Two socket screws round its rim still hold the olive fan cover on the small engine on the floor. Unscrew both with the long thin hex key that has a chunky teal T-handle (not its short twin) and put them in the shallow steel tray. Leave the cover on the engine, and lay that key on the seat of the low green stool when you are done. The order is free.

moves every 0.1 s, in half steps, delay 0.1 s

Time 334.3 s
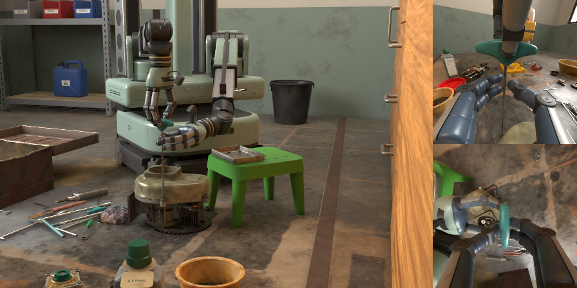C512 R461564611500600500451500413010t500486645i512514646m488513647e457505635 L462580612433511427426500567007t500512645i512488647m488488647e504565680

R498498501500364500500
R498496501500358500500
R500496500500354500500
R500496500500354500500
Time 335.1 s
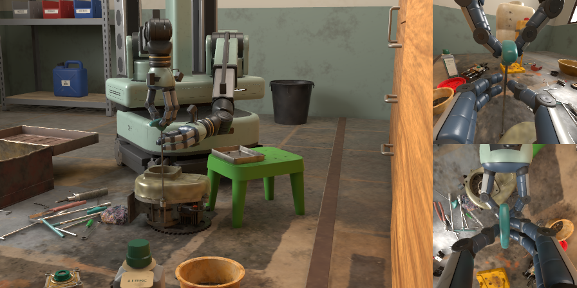C512 R460564610500600500584500446010t500486645i512514646m488513647e456505635 L462580612433511427426500567007t500512645i512488647m488488647e504565680

R502498499500354500500
R502498499500354500500
R502496499500354500500
R503496501500372500500
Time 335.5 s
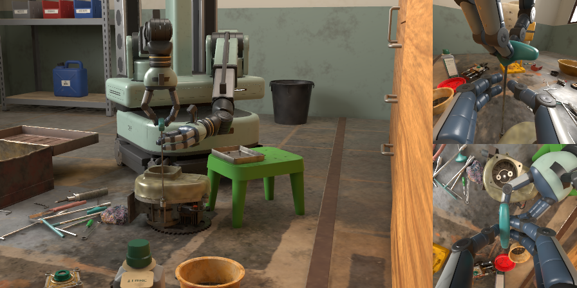C512 R461564610500600500597500525010t500486645i512514646m488513647e457505635 L462580612433511427426500567007t500512645i512488647m488488647e504565680

R503496501500400500500
R503498501500436500500
R502498499500466500500
R500498500
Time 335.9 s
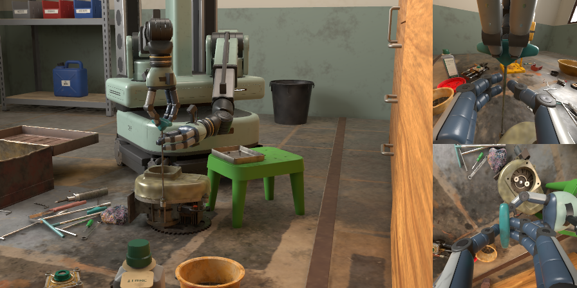C512 R461564610500600500569500573010t500486645i512514646m488513647e457505635 L462580612433511427426500567007t500512645i512488647m488488647e504565680

hold
hold
hold
Lt500496500i500506499m500505500
hold
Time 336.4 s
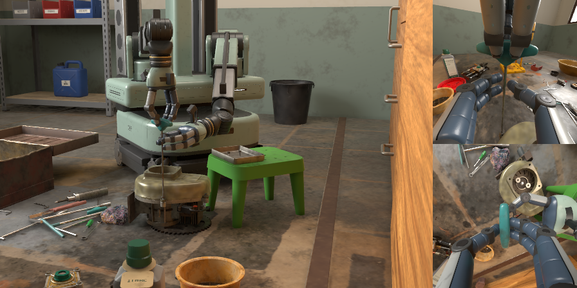C512 R461564610500600500567500574010t500486645i512514646m488513647e457505635 L462580612433511427426500567007t500512645i512488647m488488647e504565680

Lt500496500i500506500m500505500
Lt500499499i500501499m500501499
L500498500t500496498i500504498m500503498
Lt500495497i500505497m500504498
hold
Lt500495498
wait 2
R500496500500502500500t500510496i500492497m500491497
R500494500500504500500t500501500i500499500m500499500
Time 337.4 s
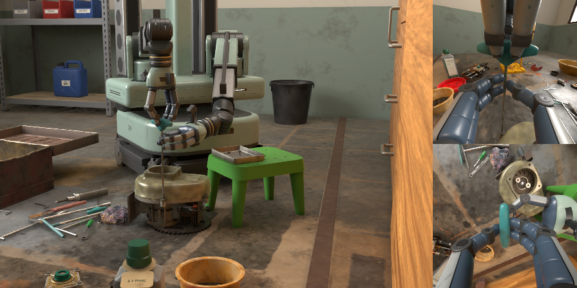C512 R461564610500600500568500574010t500486645i512514646m488513647e457505635 L462580612433511427426500567001t500509645i512492647m488492646e504565680

R500488500500506500500t500498500i500502500m500502500
R500480500500508500500t500496500i500504500m500504500
R500470500500520500500t500495499i500505499m500507499
R500464500500538500500t500495500i500505500
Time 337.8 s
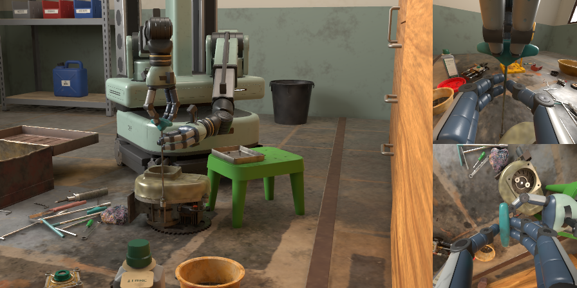C512 R461563610500600500570500572016t500483645i512516647m488515647e457504635 L462580612433511427426500567001t500509645i512492647m488492646e504565680

R501468502500572500500t500497500i500503500m500504500
R501478502500604500500m500501500
R501488502500628500500
R500494500500640500500
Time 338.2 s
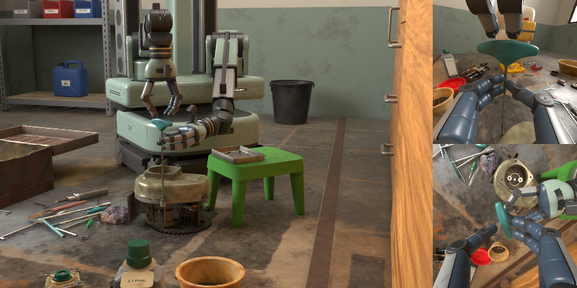C512 R461558610500600500593500536025t500479645i512520646m488521647e457500635 L462580612433511427426500567001t500509645i512492647m488492646e504565680

R500496500500644500500
R500496500500644500500
R500498500500644500500
R501498502500644500500
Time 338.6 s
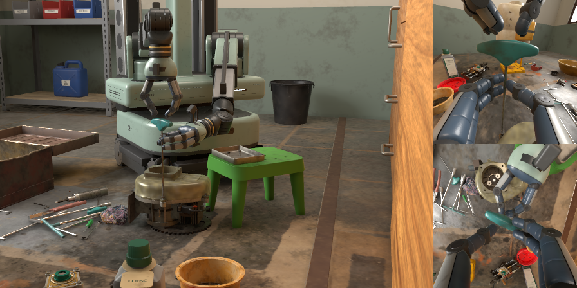C512 R461558610500600500594500467025t500478645i512520646m488521647e457500635 L462580612433511427426500567001t500509645i512492647m488492646e504565680

R501498502500644500500
R499498503500644500500
R498498501500644500500
R498498501500644500500
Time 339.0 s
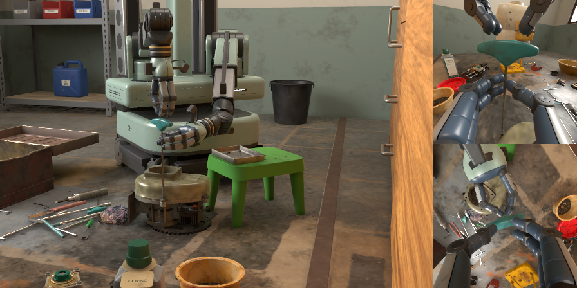C512 R461558611500600500531500405025t500478645i512520646m488521647e457500635 L462580612433511427426500567001t500509645i512492647m488492646e504565680

R500498500500644500500
R500502500500640500500
R500514500500612500500
R501526502500578500500
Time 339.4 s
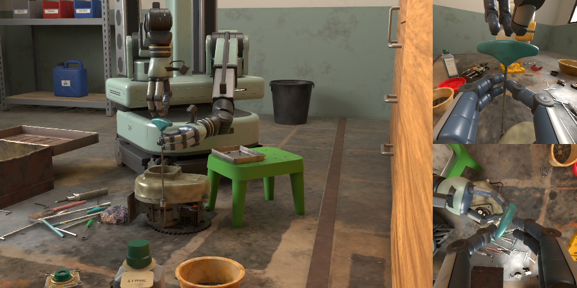C512 R461558611500600500462500408025t500478645i512520646m488521647e457500635 L462580612433511427426500567001t500509645i512492647m488492646e504565680

R501532502500544500500
R501532502500522500500
hold
R500510500
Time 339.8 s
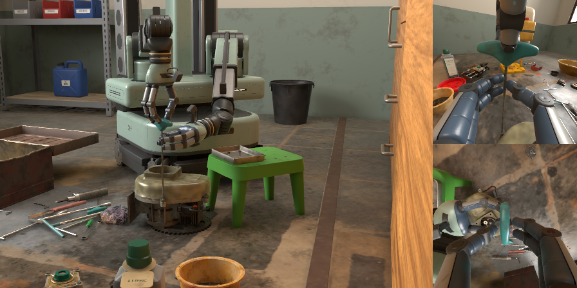C512 R461563611500600500432500427025t500478645i512520646m488521647e457505635 L462580612433511427426500567001t500509645i512492647m488492646e504565680

hold
hold
hold
Rt500504500i500496500m500495500 Lt500497499i500503499m500503499
Lt500499500i500501500m500501500
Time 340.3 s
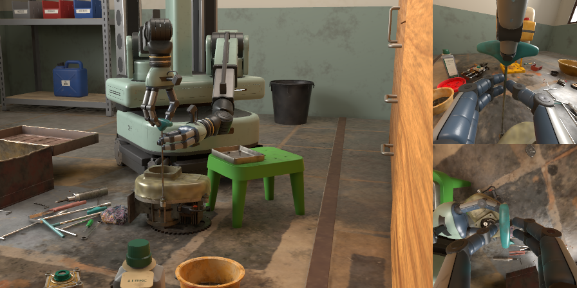C512 R461564611500600500431500427025t500478645i512520646m488521647e457505635 L462580612433511427426500567001t500509645i512492647m488492646e504565680

Rt500504500i500496500m500495500 Lt500501500i500499500m500499500
Rt500504500i500496500m500495500 Lt500502500i500498500m500498500
Rt500504500i500496500m500495500
Rt500504500i500496500m500495500
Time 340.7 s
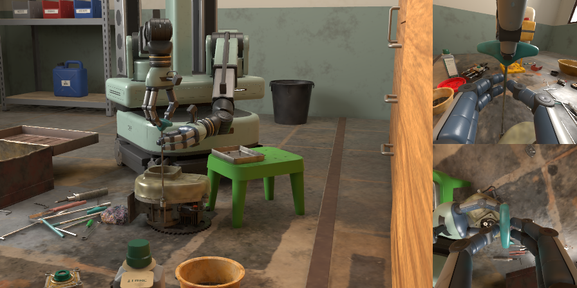C512 R461564611500600500431500427015t500483645i512516646m488515647e457505635 L462580612433511427426500567004t500511645i512491647m488491647e504565680

Rt500503499i500498499m500497499 Li500499500m500499500
Rt500511495i500492497m500492496 Li500499500m500499500
Rt500519491i500487494m500486493
Rt500520490i500485494m500484493
R502498499500498500500 Lt500501500
R502498499500484500500i500485494
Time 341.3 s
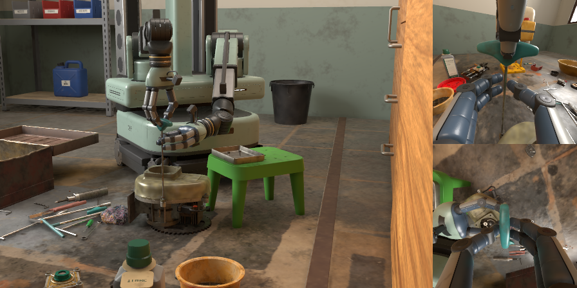C512 R461564611500600500431500427011t500486645i512514646m488513646e457505635 L462580612433511427426500567006t500512645i512489647m488489647e504565680

R500498500500466500500
R501496502500428500500 L500500500
R499496503500394500500
R498496501500370500500
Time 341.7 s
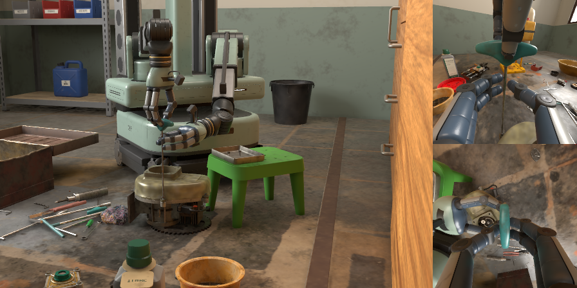C512 R461564611500600500451500413011t500486645i512514646m488513646e457505635 L462580612433511427426500567007t500513645i512489647m488489647e504565680

R498498501500360500500 L500498500
R500498500500356500500
R500498500500354500500
R500498500500354500500
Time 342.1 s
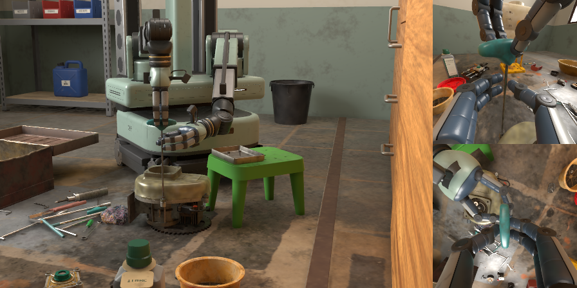C512 R461564611500600500527500404011t500486645i512514646m488513646e456505636 L462580612433511427426500567007t500513645i512489647m488489647e504565680

R500498500500354500500
R502498499500354500500
R502498499500354500500
R502496499501354502500
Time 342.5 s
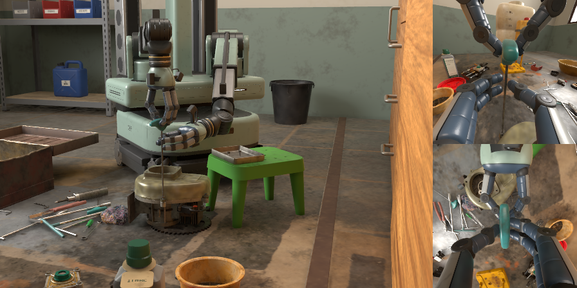C512 R461564611500600500589500455010t500486645i512514646m488513646e456505635 L462580612433511427426500567007t500513645i512489647m488489647e504565680

R502496499501354502500
R502496499500356500500
R502498499500360500500
R502498499500386500500
